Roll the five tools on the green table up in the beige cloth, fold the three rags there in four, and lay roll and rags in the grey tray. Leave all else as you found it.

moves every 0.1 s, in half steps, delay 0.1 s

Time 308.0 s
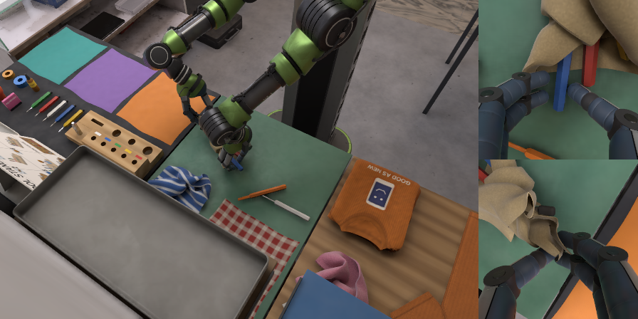C557 R462719428514595473401515498000t500493645i512506648m488502646e500645497 L489728393490600499576508564019t500519645i512483646m488483646e544621416

hold
hold
hold
hold
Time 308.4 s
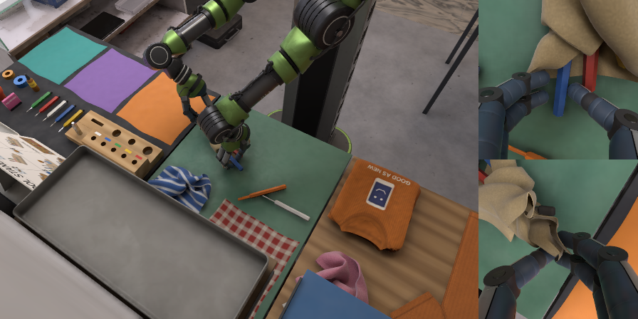C557 R462719428514595473401515498000t500493645i512506648m488502646e500645497 L489728393490599499576508564019t500519645i512483646m488483646e543621416

hold
hold
L504498501
hold
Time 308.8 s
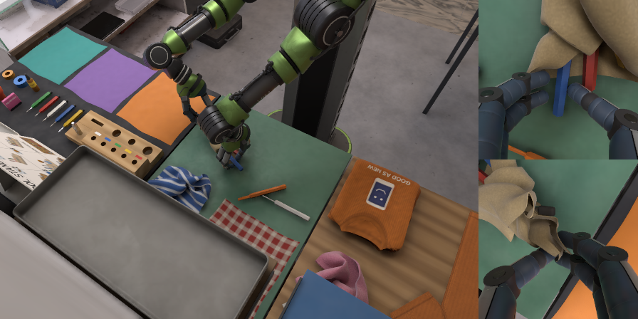C557 R462719428514595473401515498000t500493645i512506648m488502646e500645497 L489728393490599499576508564019t500519645i512483646m488483646e543621416

hold
hold
hold
hold
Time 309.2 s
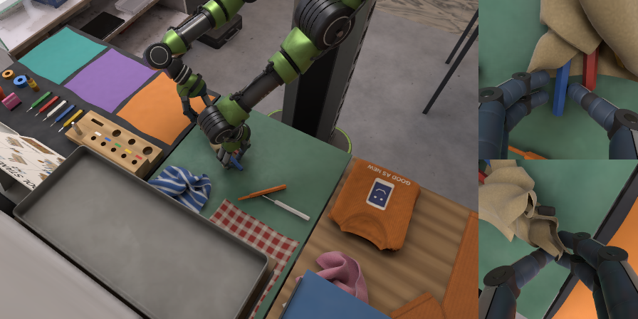C557 R462719428514595473401515498000t500493645i512506648m488502646e500645497 L489728393490600499576508564019t500519645i512483646m488483646e544621416

hold
hold
hold
L503498502t500498500i500502500m500502500
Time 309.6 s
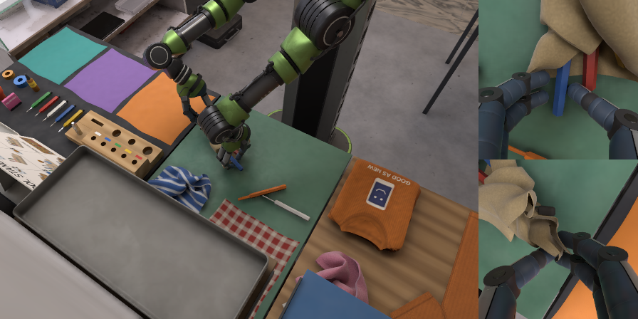C557 R462719428515595473401515498000t500493645i512506648m488502646e500645497 L489728393490600499576508564019t500519645i512483646m488483646e544621416

Lt500496500i500505500m500504500
Lm500504500
Lt500496500i500505500m500505500
Lt500496500i500505500m500505500
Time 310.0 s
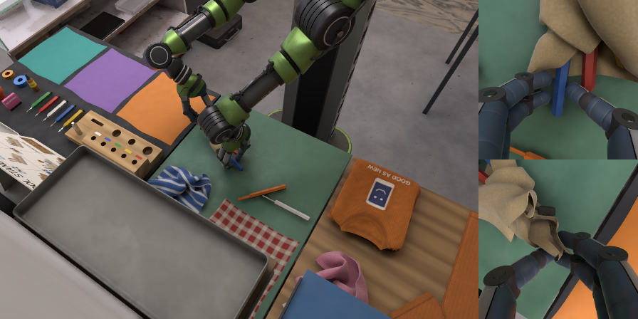C557 R462719428514595473401515498000t500493645i512506648m488502646e500645497 L489728394490600499576508564012t500515645i512487646m488486646e544621416

Lt500496500i500505500
Lt500501500i500505500m500502500
Lt500496499i500503499m500503499
Lt500494498i500505498m500505498
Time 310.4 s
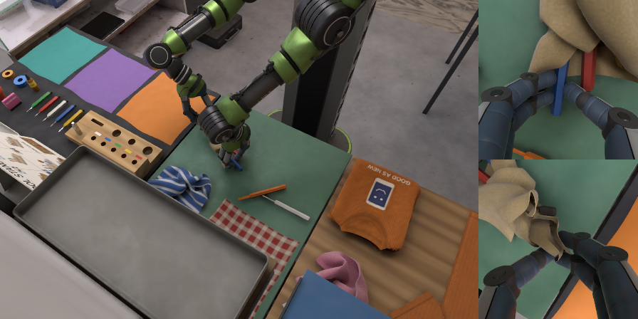C557 R462719428514595473401515498000t500493645i512506648m488502646e500645497 L489728394490599499576508564008t500514646i512490647m488489647e544621416

hold
Lt500494498
hold
L503498502
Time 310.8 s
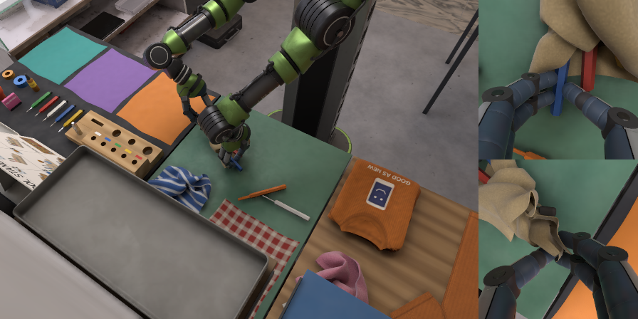C557 R462719428514595473401515498000t500493645i512506648m488502646e500645497 L489728394490599499576508564005t500512645i512491647m488489646e544621416

hold
hold
hold
hold
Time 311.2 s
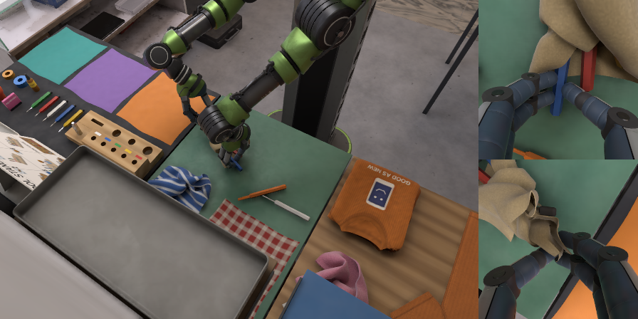C557 R462719428514595473401515498000t500493645i512506648m488502646e500645497 L489728394490599499576508564005t500512645i512491647m488489646e544621416

hold
hold
hold
hold
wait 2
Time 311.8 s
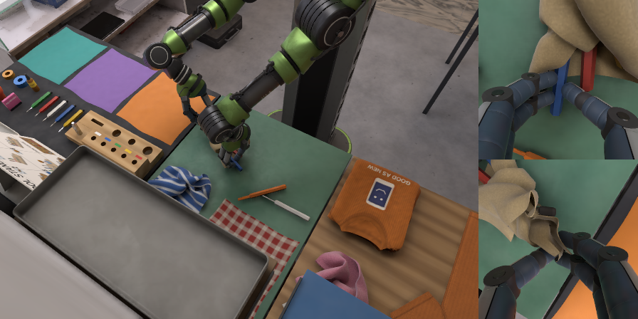C557 R462719428514595473401515498000t500493645i512506648m488502646e500645497 L489728394490599499576508564005t500512645i512491647m488489646e544621416

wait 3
R502496501e500508500 Le511520506
Re503520502 Le523542513
Re505530504 Le532560517
Re505534504 Le529560515
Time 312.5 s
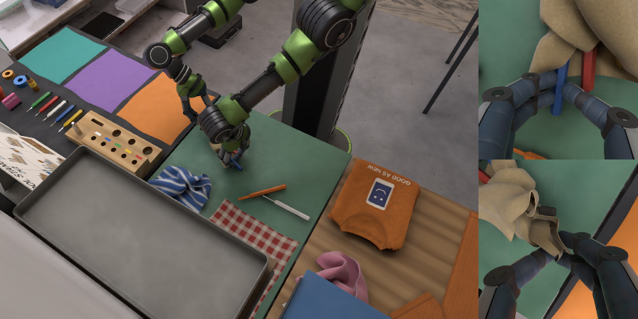C557 R462718428514595473401515498000t500493645i512506648m488502646e501647497 L489728394490599499576508564004t500512645i512491647m488490646e547627418

R503500500e503530502 Le522550511
Re502522501 L504500501
hold
hold
